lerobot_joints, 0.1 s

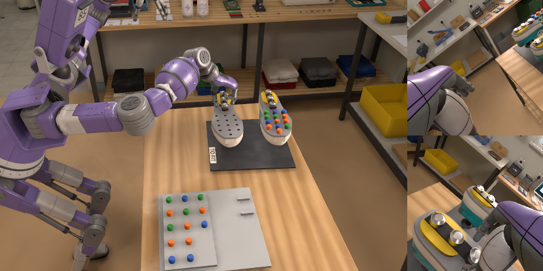R joints 134 22 -83 74 70 -75 44, 676 -42 168, 0 0 -100, 99 17 0, 26, tips 15 18 124, 15 75 125, 6 44 74, -10 40 66. L joints 159 71 -67 105 95 -110 35, 421 330 358, 0 0 -100, -100 0 0, 96, tips 15 12 123, 21 -106 124, 4 -106 125, -13 -107 122. Torso joints 302. Base. Camera 494 -1205 911, 7 79 -60, 100 -10 -1
{"right_j1.pos": 133.5, "right_j2.pos": 21.7, "right_j3.pos": -83.0, "right_j4.pos": 73.5, "right_j5.pos": 70.1, "right_j6.pos": -75.0, "right_j7.pos": 44.1, "right_grip.pos": 28, "right_thumb_x.pos": 14.7, "right_thumb_y.pos": 18.1, "right_thumb_z.pos": 124.2, "right_index_x.pos": 15.0, "right_index_y.pos": 75.3, "right_index_z.pos": 125.5, "right_middle_x.pos": 6.2, "right_middle_y.pos": 43.9, "right_middle_z.pos": 74.0, "right_ring_x.pos": -10.1, "right_ring_y.pos": 39.8, "right_ring_z.pos": 65.6, "left_j1.pos": 158.5, "left_j2.pos": 70.5, "left_j3.pos": -66.9, "left_j4.pos": 105.2, "left_j5.pos": 94.6, "left_j6.pos": -109.9, "left_j7.pos": 35.3, "left_grip.pos": 100, "left_thumb_x.pos": 15.1, "left_thumb_y.pos": 12.0, "left_thumb_z.pos": 123.1, "left_index_x.pos": 21.1, "left_index_y.pos": -105.7, "left_index_z.pos": 124.2, "left_middle_x.pos": 4.0, "left_middle_y.pos": -106.2, "left_middle_z.pos": 125.3, "left_ring_x.pos": -12.5, "left_ring_y.pos": -106.9, "left_ring_z.pos": 121.5, "t1.pos": 301.9, "forward.pos": 0.0, "left.pos": 0.0, "turn_left.pos": 0.0}

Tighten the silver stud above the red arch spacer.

{"right_j1.pos": 132.7, "right_j2.pos": 23.5, "right_j3.pos": -81.8, "right_j4.pos": 73.8, "right_j5.pos": 72.0, "right_j6.pos": -73.3, "right_j7.pos": 38.1, "right_grip.pos": 27, "right_thumb_x.pos": 14.8, "right_thumb_y.pos": 18.2, "right_thumb_z.pos": 124.2, "right_index_x.pos": 15.0, "right_index_y.pos": 75.2, "right_index_z.pos": 125.4, "right_middle_x.pos": 6.1, "right_middle_y.pos": 43.9, "right_middle_z.pos": 74.2, "right_ring_x.pos": -10.1, "right_ring_y.pos": 40.0, "right_ring_z.pos": 65.3, "left_j1.pos": 158.5, "left_j2.pos": 70.6, "left_j3.pos": -66.9, "left_j4.pos": 105.1, "left_j5.pos": 94.6, "left_j6.pos": -109.9, "left_j7.pos": 35.2, "left_grip.pos": 100, "left_thumb_x.pos": 15.1, "left_thumb_y.pos": 12.0, "left_thumb_z.pos": 123.1, "left_index_x.pos": 21.1, "left_index_y.pos": -105.7, "left_index_z.pos": 124.2, "left_middle_x.pos": 4.0, "left_middle_y.pos": -106.2, "left_middle_z.pos": 125.3, "left_ring_x.pos": -12.5, "left_ring_y.pos": -106.9, "left_ring_z.pos": 121.5, "t1.pos": 301.9, "forward.pos": 0.0, "left.pos": 0.1, "turn_left.pos": 0.0}
